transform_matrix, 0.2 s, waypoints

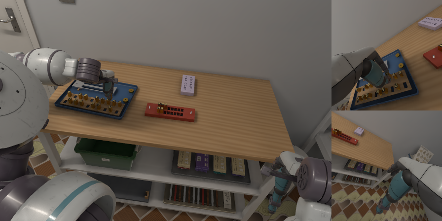R 469 -595 237, 0 0 -100, 100 0 0, 119, tips 21 -13 152, 30 130 154, 6 130 155. L 693 158 108, 6 2 -100, -93 -36 -7, 1, tips 21 -42 153, 24 -73 155, 9 -55 79. Base. Camera 20 -418 831, 67 27 -69, 43 -90 6
right matrix: 0.000 1.000 -0.002 0.469 1.000 0.000 -0.002 -0.595 -0.002 -0.002 -1.000 0.237; gripper: 0.119; thumb: 0.021 -0.013 0.152; index: 0.030 0.130 0.154; middle: 0.006 0.130 0.155
left matrix: 0.359 -0.931 0.064 0.693 -0.934 -0.358 0.021 0.158 0.003 -0.067 -0.998 0.108; gripper: 0.001; thumb: 0.021 -0.042 0.153; index: 0.024 -0.073 0.155; middle: 0.009 -0.055 0.079
base: 0.000 0.000 0.000

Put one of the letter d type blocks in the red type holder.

right matrix: -0.001 1.000 0.000 0.469 1.000 0.001 0.000 -0.596 0.000 0.000 -1.000 0.237
left matrix: 0.374 -0.924 0.080 0.712 -0.927 -0.374 0.024 0.105 0.008 -0.083 -0.997 0.109; gripper: 0.000; thumb: 0.023 -0.059 0.148; index: 0.027 -0.056 0.148
